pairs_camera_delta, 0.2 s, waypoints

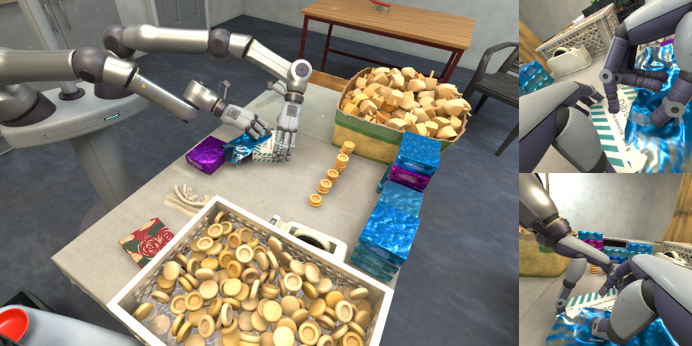R 10 -139 981, 58 45 68, 63 27 -72, 16, tips 18 24 136, 25 78 138, 6 36 99, -11 31 88. L 65 -101 999, -21 72 66, 6 -67 74, 106, tips 16 19 131, 29 -124 132, 5 -121 134, -18 -118 133. Camera 657, 4 -71 -70

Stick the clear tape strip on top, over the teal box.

R: position x=+1 y=+5 z=+5 rotation rx=-0.2 ry=-0.2 rz=+0.1 grip=+13 thumb thumb_x=-3 thumb_y=-12 thumb_z=+1 index index_x=+0 index_y=+2 index_z=+0 middle middle_x=+0 middle_y=+0 middle_z=+0 ring ring_x=+0 ring_y=+0 ring_z=+0 | L: position x=+0 y=+0 z=+0 rotation rx=+0.4 ry=+0.0 rz=+0.0 thumb thumb_x=+1 thumb_y=-5 thumb_z=+1 index index_x=+5 index_y=+10 index_z=+4 middle middle_x=-5 middle_y=+5 middle_z=+1 ring ring_x=+0 ring_y=+0 ring_z=+0
